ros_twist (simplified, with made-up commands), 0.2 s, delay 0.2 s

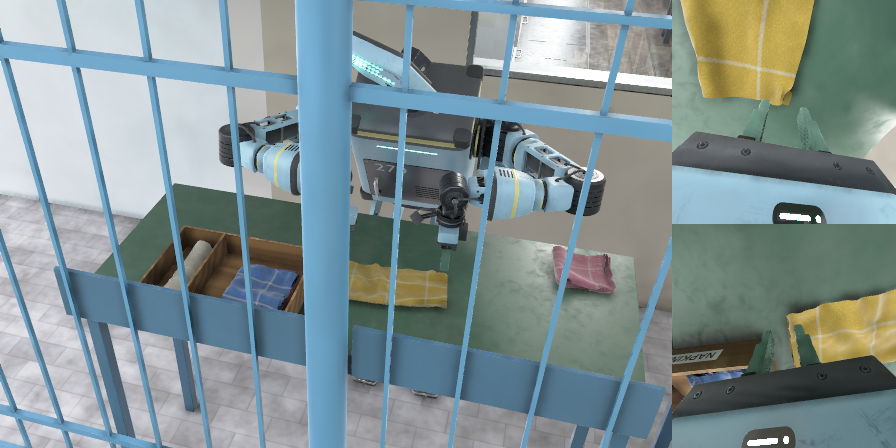R 459 -124 60, 0 0 -100, -9 100 0, 30. L 430 160 57, 0 -1 -100, -100 -8 0, 40. Base. Camera 1874 280 1170, -79 -22 -58, -27 96 0

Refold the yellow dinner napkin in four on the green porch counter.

right_twist: {linear: {x: 0.000, y: 0.000, z: 0.000}, angular: {x: 0.00, y: 0.00, z: 0.00}}
right_gripper: {position: 0.030}
left_twist: {linear: {x: 0.010, y: 0.002, z: -0.020}, angular: {x: 0.00, y: 0.00, z: 0.00}}
left_gripper: {position: 0.040}
cmd_vel: {linear: {x: 0.000, y: 0.000}, angular: {z: 0.00}}
